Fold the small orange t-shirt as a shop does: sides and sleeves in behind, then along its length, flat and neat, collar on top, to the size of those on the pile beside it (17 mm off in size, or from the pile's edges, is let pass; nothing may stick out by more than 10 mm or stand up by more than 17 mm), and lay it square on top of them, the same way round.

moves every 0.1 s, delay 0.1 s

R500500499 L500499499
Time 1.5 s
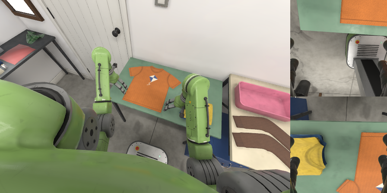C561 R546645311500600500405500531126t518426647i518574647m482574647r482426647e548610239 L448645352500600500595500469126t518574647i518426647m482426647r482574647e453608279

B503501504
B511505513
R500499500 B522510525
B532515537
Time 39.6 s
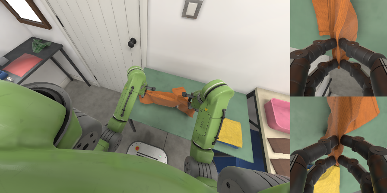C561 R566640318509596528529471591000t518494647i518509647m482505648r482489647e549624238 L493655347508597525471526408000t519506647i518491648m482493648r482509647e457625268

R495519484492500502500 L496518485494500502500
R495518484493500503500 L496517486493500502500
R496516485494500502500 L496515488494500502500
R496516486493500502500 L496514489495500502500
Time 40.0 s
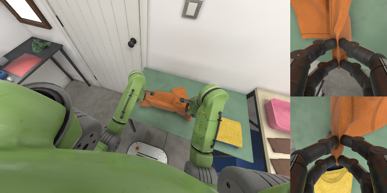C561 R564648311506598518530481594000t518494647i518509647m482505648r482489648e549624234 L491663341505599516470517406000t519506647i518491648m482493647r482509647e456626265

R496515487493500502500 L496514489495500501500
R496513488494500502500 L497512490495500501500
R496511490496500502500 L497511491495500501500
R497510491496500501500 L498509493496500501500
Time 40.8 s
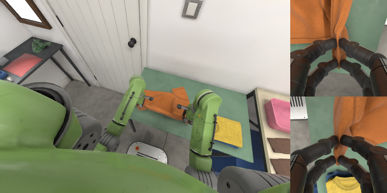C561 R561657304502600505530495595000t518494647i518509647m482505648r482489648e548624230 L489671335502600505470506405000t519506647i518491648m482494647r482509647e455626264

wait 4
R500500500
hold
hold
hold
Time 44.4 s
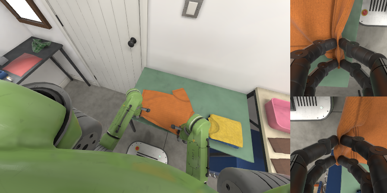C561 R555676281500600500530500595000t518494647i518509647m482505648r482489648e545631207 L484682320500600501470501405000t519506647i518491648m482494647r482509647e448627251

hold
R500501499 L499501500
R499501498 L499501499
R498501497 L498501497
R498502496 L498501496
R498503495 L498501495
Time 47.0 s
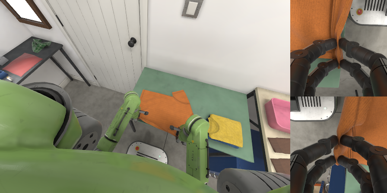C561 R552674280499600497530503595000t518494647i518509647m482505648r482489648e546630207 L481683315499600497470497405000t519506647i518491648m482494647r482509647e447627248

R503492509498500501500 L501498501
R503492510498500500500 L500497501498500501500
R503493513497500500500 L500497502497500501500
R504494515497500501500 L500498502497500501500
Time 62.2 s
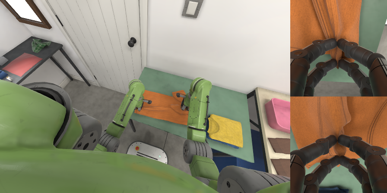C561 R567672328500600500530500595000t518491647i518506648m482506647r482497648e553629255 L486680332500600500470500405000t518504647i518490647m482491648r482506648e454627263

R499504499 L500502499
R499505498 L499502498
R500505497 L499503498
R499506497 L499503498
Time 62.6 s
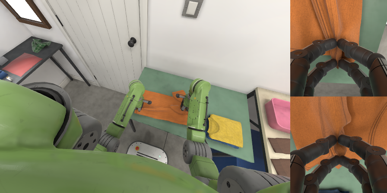C561 R567674328500600500530500595000t518491647i518506648m482506647r482497648e553630254 L486682332500600500470500405000t518504647i518490647m482491648r482506648e454627262

R499507496 L500503498
R499507496 L499503497
R498507495 L499504496
R498508493 L498504495
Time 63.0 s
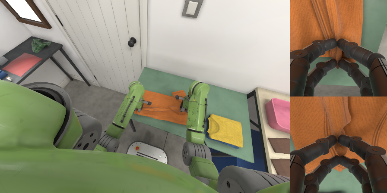C561 R567677327500600500530500595000t518491647i518506648m482506647r482497648e552631252 L486683331500600500470500405000t518504647i518490647m482491648r482506648e454628261

R498509491 L498504494
R497509490 L498505492
R496509489 L498505492
R497508489 L498503493
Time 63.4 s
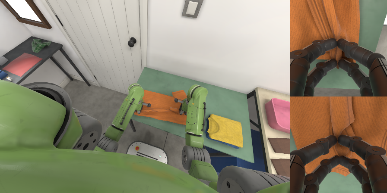C561 R565682323500600500530500595000t518491647i518506648m482506647r482497648e551633248 L485686328500600500470500405000t518504647i518490647m482491648r482506648e453628259

R497506491 L498503494
R497506491 L498503494
R497506491 L498502494
R498505492 L498502495
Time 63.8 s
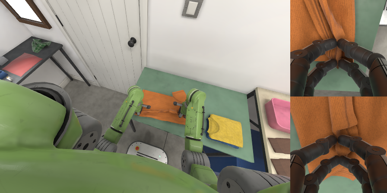C561 R564685319500600500530500595000t518491647i518506648m482506647r482497648e550635244 L484687326500600500470500405000t518504647i518490647m482491648r482506648e451628256

R498504492 L498502495
R498503493 L499501495
R498503494 L499501496
R498502495 L499501497
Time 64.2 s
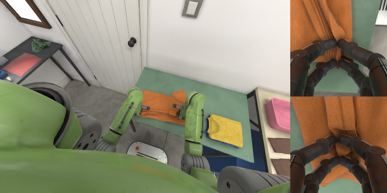C561 R563686316500600500530500595000t518491647i518506648m482506647r482497648e550636241 L484687325500600500470500405000t518504647i518490647m482491648r482506648e451628255

R499501495 L499501497
L499500498
hold
hold
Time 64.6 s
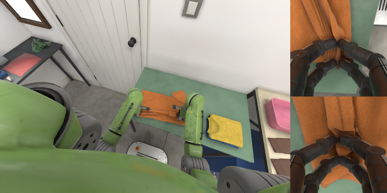C561 R563687315500600500530500595000t518491647i518506648m482506647r482497648e550636240 L484688324500600500470500405000t518504647i518490647m482491648r482506648e450628254

hold
R499498499
R499495498 L499499498
R499493496
R498491495 L499499498
R498490495 L499498498
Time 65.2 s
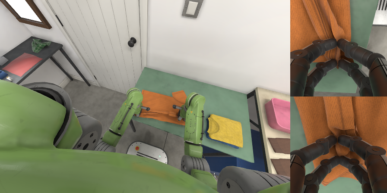C561 R563684314500600500530500595000t519491647i518506648m482506647r482497648e550635239 L484688324500600500470500405000t518504647i518490647m482491648r482506648e450628254

R498490494 L499498497
R497490493 L499499497
R497490492 L499499497
R496489491 L499499496
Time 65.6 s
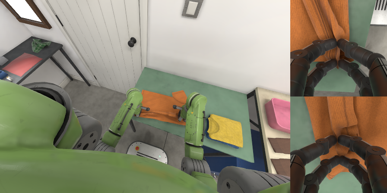C561 R562680312500600500530500595000t519491647i518506648m482506647r482497648e549634237 L483687323500600500470500405000t518504647i518490647m482491648r482506648e450628253

R496490490 L499498496
R496492489 L499498496
R496493488 L499499496
R496494487 L499499496
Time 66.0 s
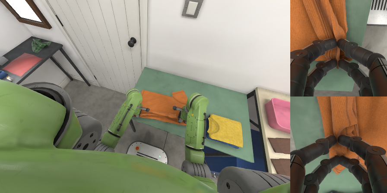C561 R560676308500600501530499595000t519491647i518506648m482506647r482497648e548633233 L483687322500600500470500405000t518504647i518490647m482491648r482506648e449628252

R495495486 L499499496
R495496485 L499499496
R495496485 L499499496
R495496484 L499499496
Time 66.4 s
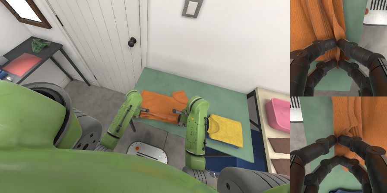C561 R558674302500600501530499595000t519491647i518506648m482506647r482497648e548632227 L482686320500600500470500405000t518504647i518490647m482491648r482506648e449627251

R495497484 L499499496
R495498485 L499499496
R495498486 L499499497
R495499486 L499500497
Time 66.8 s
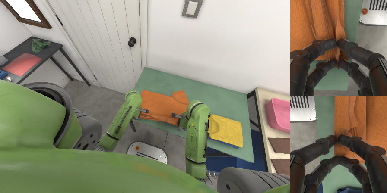C561 R556673296500600501530499595000t519491647i518506648m482506647r482497648e547631221 L482686319500600500470500405000t518504647i518490647m482491648r482506648e448627250

R496499487 L499500497
R496499489 L499500497
R497500492
R498500495
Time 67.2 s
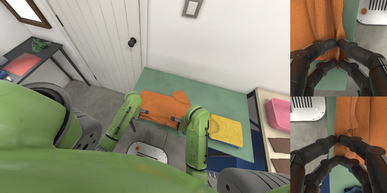C561 R554673291500600500530499595000t519491647i518506648m482506647r482497648e547631216 L482686318500600500470500405000t518504647i518490647m482491648r482506648e447627249

hold
hold
hold
hold
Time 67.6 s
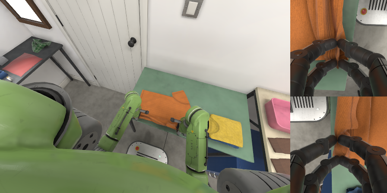C561 R554673290500600500530500595000t519491647i518506648m482506647r482497648e547631216 L482686318500600500470500405000t518504647i518490647m482491648r482506648e447627249

L500499499
R500500500
R501500502
R502499504 L499501500
R502499506
R502500507 L500501500
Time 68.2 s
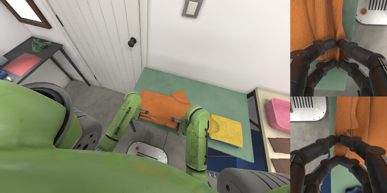C561 R555672291500600500530500595000t519491647i518506648m482506647r482497648e547631218 L482686318500600500470500405000t518504647i518490647m482491648r482506648e448627249

R502500508 L501501500
R503499509 L500501500
R503499509 L500501501
R503500509e501498510 L500502501
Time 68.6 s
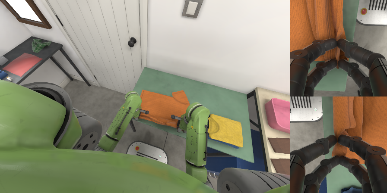C561 R556672295500600500530500595000t519491647i518506648m482506647r482497648e547631222 L482687318500600500470500405000t518504647i518490647m482491648r482506648e448627249

R503500510e501497510 Le500504500
R503501510 L500501500
R503502508 L500501500
R503502508 L501501501
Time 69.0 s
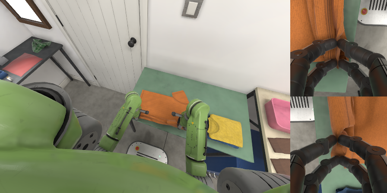C561 R557673299500600500530500595000t519491647i518506648m482506647r482497648e548631226 L482688318500600500470500405000t518504647i518490647m482491648r482506648e448628249

R502503507
R502503506 L500501500
R502503505
R502502504 L500501500
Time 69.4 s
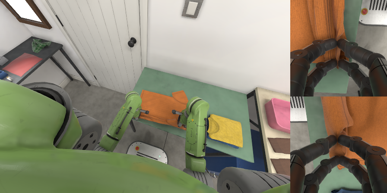C561 R558675302500600500530500595000t519491647i518506648m482506647r482497648e548632229 L482688318500600500470500405000t518504647i518490647m482491648r482506648e448628250

R501501502
hold
hold
hold
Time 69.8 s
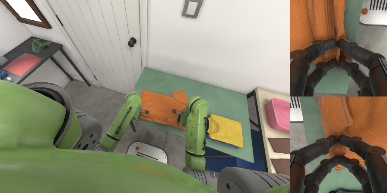C561 R559675303500600500530500595000t519491647i518506648m482506647r482497648e548632230 L482688319500600500470500405000t518504647i518490647m482491648r482506648e448628250

L500500500t500471481i500541472m500541471
L500500502t500480487i500532480m500532479r500469478
L501500503t500503497i500506494m500506494r500496494
L501500503t500522500i500482499m500481499r500521499
L501500503t500525500i500475500m500475500r500527500
